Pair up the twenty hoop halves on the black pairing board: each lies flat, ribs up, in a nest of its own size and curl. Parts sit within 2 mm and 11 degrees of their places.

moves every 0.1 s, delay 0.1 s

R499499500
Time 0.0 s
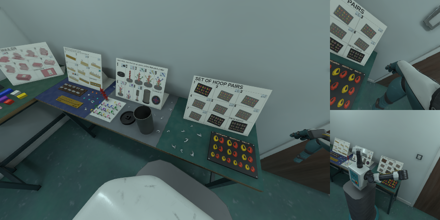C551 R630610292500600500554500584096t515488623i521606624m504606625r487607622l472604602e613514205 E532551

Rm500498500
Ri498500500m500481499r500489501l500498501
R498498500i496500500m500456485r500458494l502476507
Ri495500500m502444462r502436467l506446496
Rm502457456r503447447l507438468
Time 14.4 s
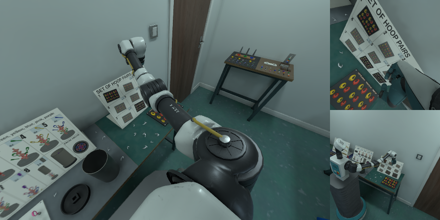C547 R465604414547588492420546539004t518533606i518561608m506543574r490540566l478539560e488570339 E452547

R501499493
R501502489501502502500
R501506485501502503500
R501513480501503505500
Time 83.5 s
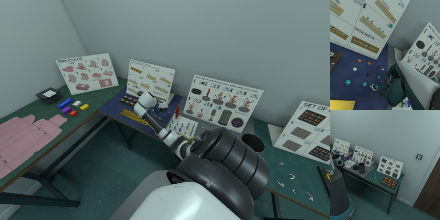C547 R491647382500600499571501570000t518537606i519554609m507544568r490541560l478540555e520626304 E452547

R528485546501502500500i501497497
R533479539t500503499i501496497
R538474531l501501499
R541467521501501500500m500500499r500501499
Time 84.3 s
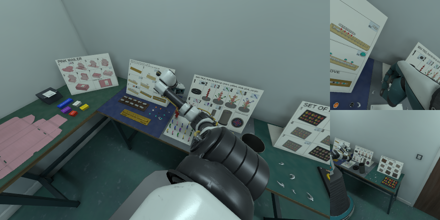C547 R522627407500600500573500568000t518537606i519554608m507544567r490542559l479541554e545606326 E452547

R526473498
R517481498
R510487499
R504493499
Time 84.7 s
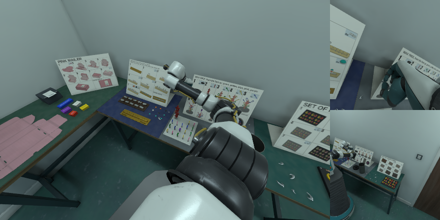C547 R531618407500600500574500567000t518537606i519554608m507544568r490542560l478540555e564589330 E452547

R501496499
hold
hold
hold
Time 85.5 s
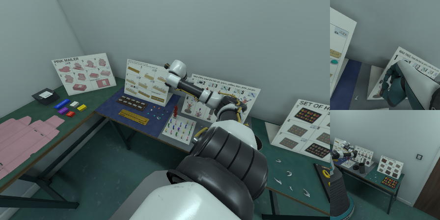C547 R532618406500600499574501567000t518537606i519554608m507544568r490542560l478540555e567585330 E452547

B474513445
B470516436
B468518431
B467518428
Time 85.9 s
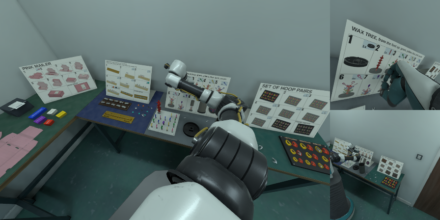C547 R532617406500600500574500567000t518537606i519554608m507544568r490542560l478540555e564584333 E452547

B467518429
B470517435
B474514444
B479510456
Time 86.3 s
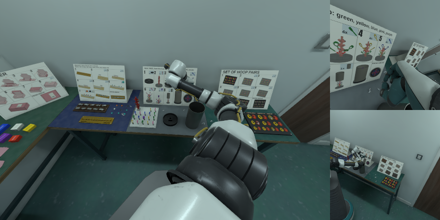C547 R532617407499600500574501568000t518537606i519554608m507544568r490542560l478540555e564585334 E452547

B485507469
R498500503500501499500 B493504484
B500498491
R496500502 B504491484
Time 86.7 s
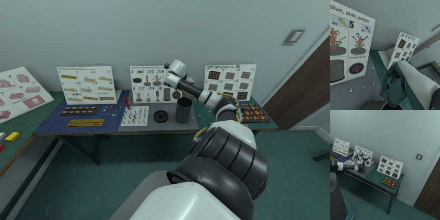C547 R532617408500600500574500567000t518537606i519554608m507544568r490542560l478540555e565586332 E452547

B507484469
B509477455
B511470443
B512466434
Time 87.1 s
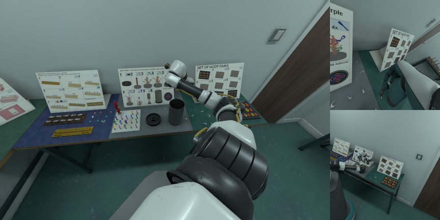C547 R533617408500600500574500567000t518537606i519554608m507544568r490542560l478540555e565586331 E452547

B512464430
B513462428
B513464430
B511468436
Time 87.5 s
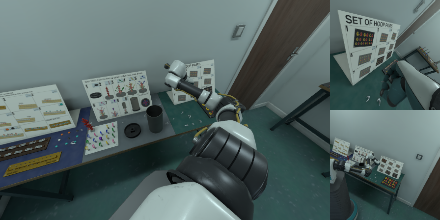C547 R532617407500600500574500567000t518537606i519554608m507544568r490542560l478540555e563586329 E452547

B510472444
B508478457
B505485471
B502493487
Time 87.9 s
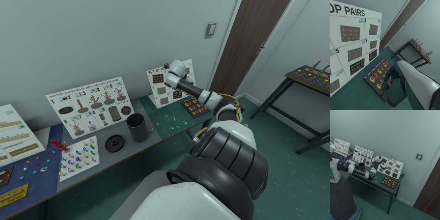C547 R532617406500600500574500567000t518537606i519554608m507544568r490542560l478540555e564586329 E452547

hold
hold
hold
hold
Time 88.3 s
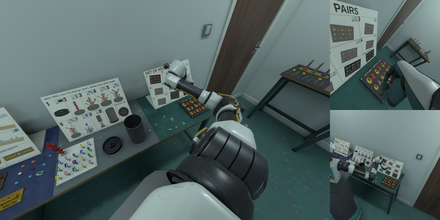C547 R532617407500600500574500567000t518537606i519554608m507544568r490542560l478540555e567586330 E452547

hold
hold
hold
hold
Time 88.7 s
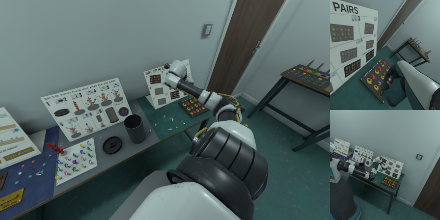C547 R532617407500600500574500567000t518537606i519554608m507544568r490542560l478540555e566586330 E452547

R502504501
R505511505
R509520509
R512525512
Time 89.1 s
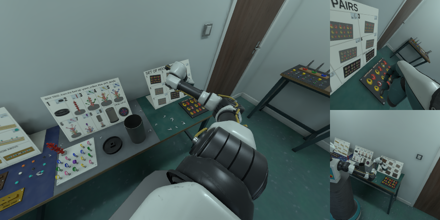C547 R534620409500600500574500567000t518537606i519554608m507544568r490542560l478540555e566587330 E452547

R516532515500501500500
R518537517
R518539517501501500500
R519540517
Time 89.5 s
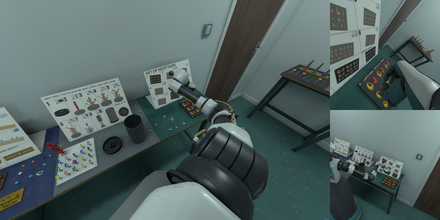C547 R540635415500600499575501566000t518537606i519554608m507544568r490542560l478540555e562594328 E452547

R517538516t501503499
R515537515t501504499m500500499r500500499l501501499
R510531510
R506524505501501499500m500500498r500500498l501501498
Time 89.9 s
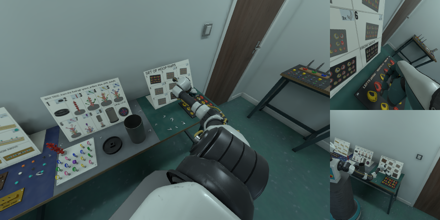C547 R546649421500600499575501566000t518537607i519554608m507544568r490542560l478540555e554601327 E452547

R503515502l500500499
R501508500
hold
hold
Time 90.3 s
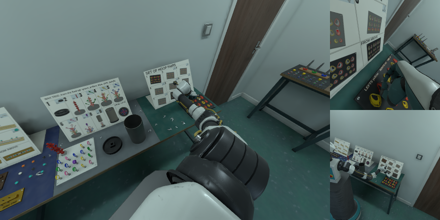C547 R548657423500600500576500565000t518537607i519554608m507544566r490542559l478541553e549604327 E452547

Rt500502499
Rm500500501r500500501l501500501
hold
Rm500500502
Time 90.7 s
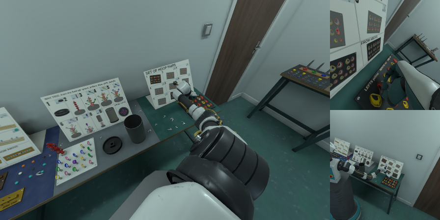C547 R548657423500600500576500565000t518537607i519554608m507544566r490541559l479541554e549604327 E452547

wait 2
R500502497500497500500
R501507496500494501500
R502509496500494501500
R501507497501495500500
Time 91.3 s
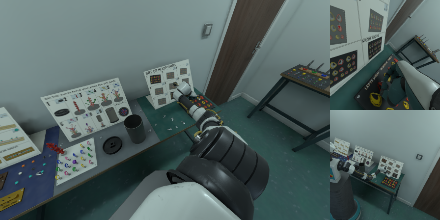C547 R549659422500600500573500568000t518537607i519554608m507544568r490542560l479541554e551604326 E452547

R500505497500497500500
R499504498
hold
R499500499
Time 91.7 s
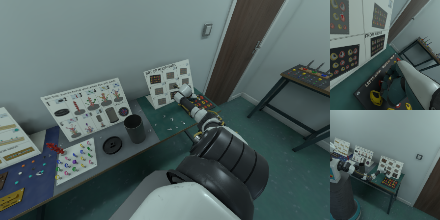C547 R549662422500600500570500571000t518537607i519554608m507544568r490542560l479541554e552605325 E452547

hold
hold
Rt500501499i500498499
Rt500501500i500500501
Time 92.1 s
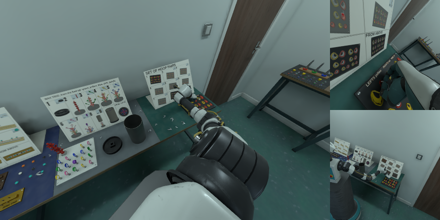C547 R549662422500600500570500571000t518537607i519554608m507544568r490542560l479541554e551605325 E452547

Rt500498500i500502500
Rt500495501i500505500
Rt500495500i499505500
Rt500498500i499504500
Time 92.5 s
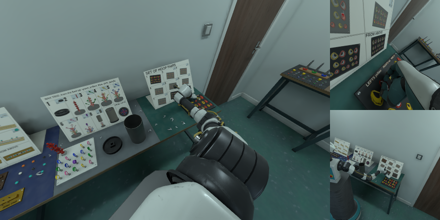C547 R549662422500600500570500571000t518535607i519555608m507544568r490542560l479541554e551605325 E452547

Ri499504500m500500501r500500501l500500501
hold
Ri500502500m500500502r500500502l500500502
Rm500500502r500500502
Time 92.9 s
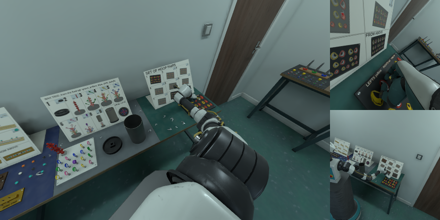C547 R549662422500600500570501571004t518533607i518560608m507544568r490542560l479541554e551605325 E452547

Rm500500502l500500502
Rm500499504r500500502
Rr500500502l500500502
Rr500500502
R500495498r500500502
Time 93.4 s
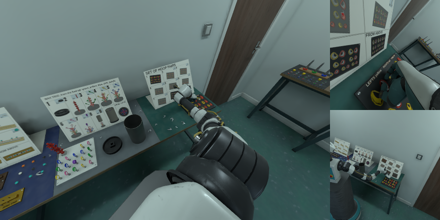C547 R549662422500600500570500571004t518533607i518561608m507543573r490542564l478540558e551605325 E452547

R500492498m499500501l500499501
R500488499r500499501
R499486498r500499501
R495485495500497500500l501499501
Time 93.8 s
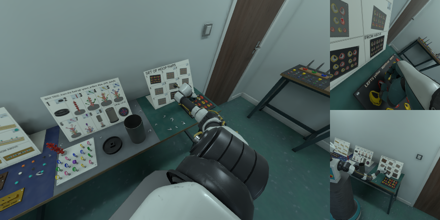C547 R549660422500600500570500571004t518533607i518561608m506543574r490541565l478540559e553604325 E452547

R490486490500493500500
R481488482500488500500
R473491474500484500500
R467493469500481500500
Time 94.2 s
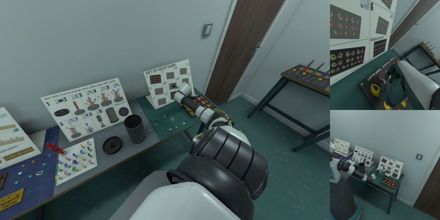C547 R544655417500600500561500579004t518533607i518561608m506543574r490540566l479539560e560602323 E452547

R465495467500480500500
R464497467500480501500
R463498467499479501500
R463498468499479501500
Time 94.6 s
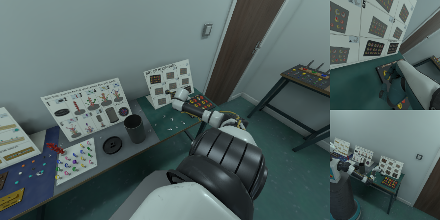C547 R530654404500600501537499593004t518533607i518561608m506543574r490540566l479539560e571598318 E452547

R463498467500479500500
R463498467500480500500
R463498467500480500500
R463498468499480500500
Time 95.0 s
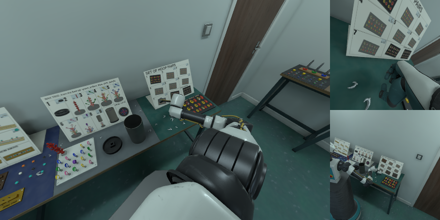C547 R515653391500600501510499600004t518533607i518561608m506543574r490540566l479539560e574599313 E452547

R463498467499479500500
R463498468500479501500
R463498467500479501500
R464498468500480500500
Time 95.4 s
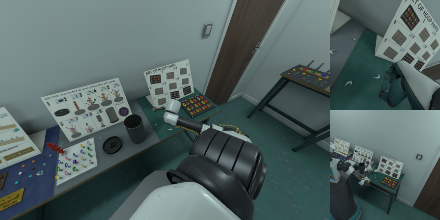C547 R501653379500600500480499598004t518533607i518561608m506543574r490540566l479539560e572608307 E452547

R463498468500480500500
R462499467500480500500
R463501467500480500500
R465503469500480500500
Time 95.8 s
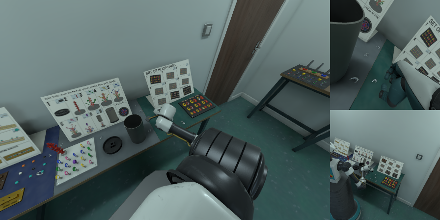C547 R486653366500600501454499589004t518533607i518561608m506543574r490540566l479539560e562620297 E452547

R467504471500481500500
R475507478499485500500
R484509486499489500500
R491508492500493500500
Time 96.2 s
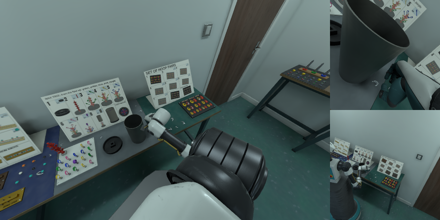C547 R475655356500600500435500576004t518533607i518561608m506543574r490540566l479539560e549629286 E452547

R495504495500496500500
R497501497
hold
hold
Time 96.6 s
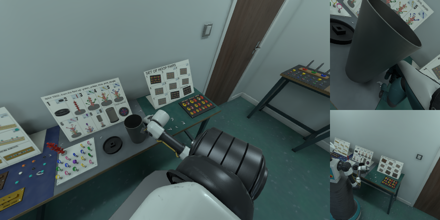C547 R473657354500600500431500572004t518533607i518561608m506543574r490540566l479539560e546630284 E452547

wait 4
R499499500
hold
hold
hold
R498506501
R496512502500499500500
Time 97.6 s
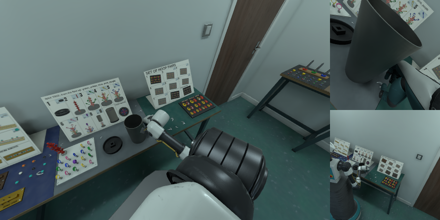C547 R473658354500600500431500572004t518533607i518561608m506543574r490540566l479539560e546630284 E452547

R496515502
R496513502
R497511501
R498508500
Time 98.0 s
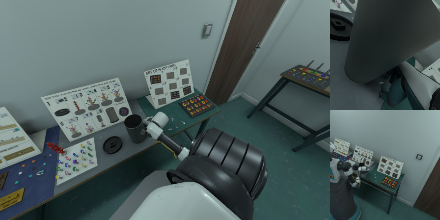C547 R472664355500600500430500571004t518533607i518561608m506543574r490540566l479539560e544631283 E452547

R499505499
R500503499
hold
R499500500
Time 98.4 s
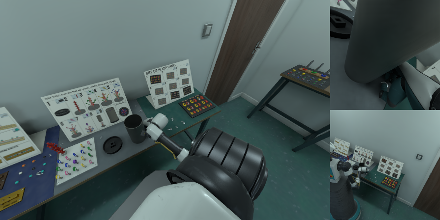C547 R472666355500600500430500571004t518533607i518561608m506543574r490540566l479539560e544631282 E452547

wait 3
Rt499504499i500495500
hold
Rt500504500
R500500499i500495500
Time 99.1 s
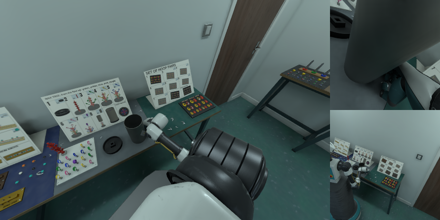C547 R472666356500600500430500571000t517536606i518558608m506543574r490540566l479539560e544631282 E452547

Ri500495500
Rt500496500i501495500
Rt500498500i500499500
Rt500502498i501497498m500501499r500500499l500500499
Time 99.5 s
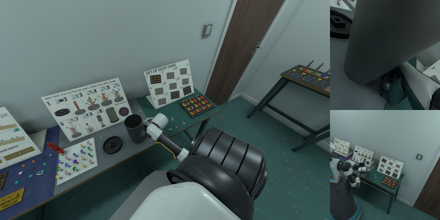C547 R472666356500600500430500571000t518536607i519554608m506543574r490540566l479539560e544631282 E452547

Rt500505498i500497498m500500497r500500497l501500497
hold
Rm500500497r500500497
Rm500500497r500500497l500500497
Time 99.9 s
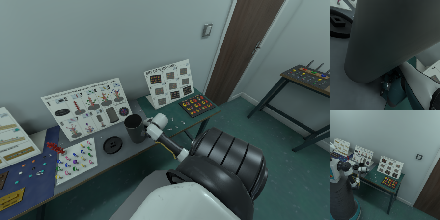C547 R472666356500600500430500571000t518537606i519554607m506543571r490540563l479539557e544631282 E452547

Rm500500497
Rm500500497r500500497
R499498499m500500497r500501498l500501498
R499496499
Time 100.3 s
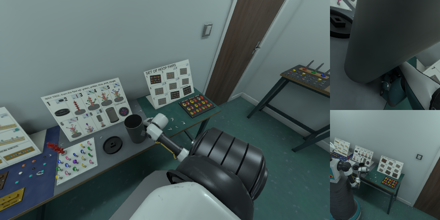C547 R472666356500600500430500571000t518537606i519554607m506543568r490540560l479539554e544631282 E452547

R499493499
R499491500i501496499m500501499r499501499l500501499
R499490500
R499489500
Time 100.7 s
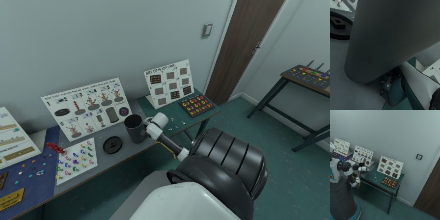C547 R472664355500600500430500571000t518537606i519553608m506544566r490541559l478540553e544631282 E452547

hold
R499496499
R499498499i500497498
Rt500502499i500498498m500500501l501500501
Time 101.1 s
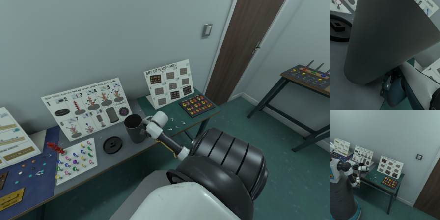C547 R472662355500600500430500571000t518537606i519553608m506544565r490542558l478541553e544631283 E452547

Rm500500502r500500501
R500496500500501500500l500500502
R501490501500503500500r500500501
R502482503500507500500
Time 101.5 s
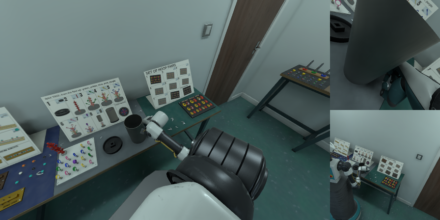C547 R472661355500600500431500572000t517537606i519553608m506544567r490542559l478541554e544631283 E452547

R503476507500511500500
R508474513500514500500
R513474522500517499500
R518478529500519499500
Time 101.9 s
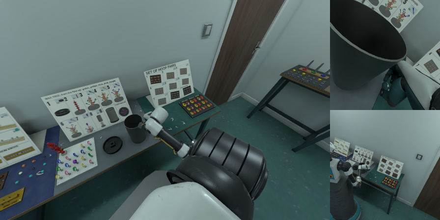C547 R475652360500600500443500582000t517537606i519553608m506544567r490542560l478541555e544630287 E452547

R521484534500519500500
R524491536500519500500
R525495537500519499500
R527497535500519499500
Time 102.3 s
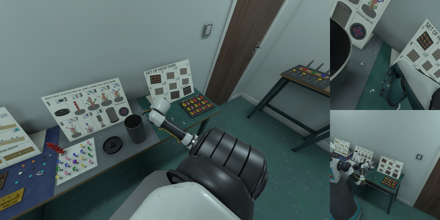C547 R484647374500600500467500594000t517537606i519553608m506544567r490542560l478541555e550624299 E452547

R529498533501520499500
R533499531501520499500
R535500529501519499500
R538500527500519500500
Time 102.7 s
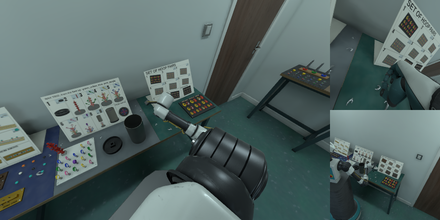C547 R496647387500600500494500600000t517537606i519553608m506544567r490542560l478541555e555617308 E452547

R540500525500519500500
R541500524500520500500
R542501522501520499500
R544501520501519499500
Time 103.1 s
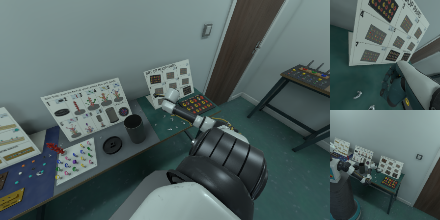C547 R510648396500600499518501598000t517537606i519553608m506544567r490542560l478541555e564607315 E452547

R545502518500519500500
R546501518500519500500
R547502517500519500500
R548502517500519499500
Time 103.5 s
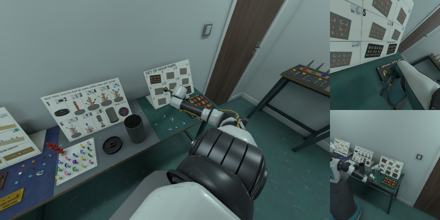C547 R531649405500600499547501588000t517537606i519553608m506544567r490542560l478541555e570597319 E452547

R548502516500520499500
R549503516501520499500
R549504516501519500500
R548505516500518500500
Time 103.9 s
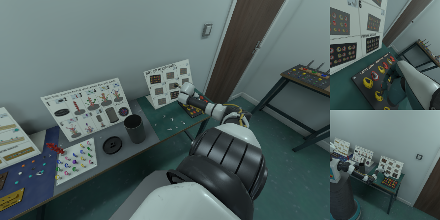C547 R551651412500600500569500572000t517537606i519553608m506544567r490542560l478541555e572591322 E452547

R546506515500518500500
R538509512500515499500
R525510507501511499500
R514509503501507499500i501497498
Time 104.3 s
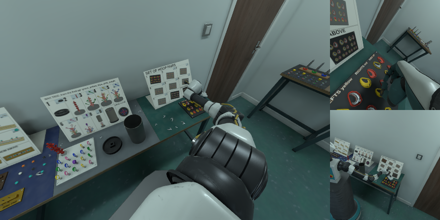C547 R567654418499600499583501556000t517537606i519553608m506544567r490542560l478541555e567594325 E452547

R506505501500504499500t501503499i501496498l501500499
R502502499m500500499r500500499
Rt500503499
R500498498
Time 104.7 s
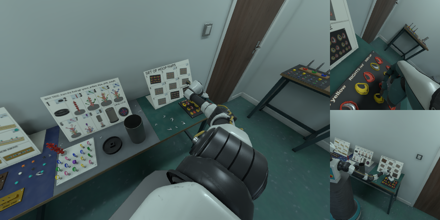C547 R571658419500600499586501550000t518537606i519553608m506544567r490542559l479541554e561597326 E452547

R499498498501500500500
hold
hold
hold
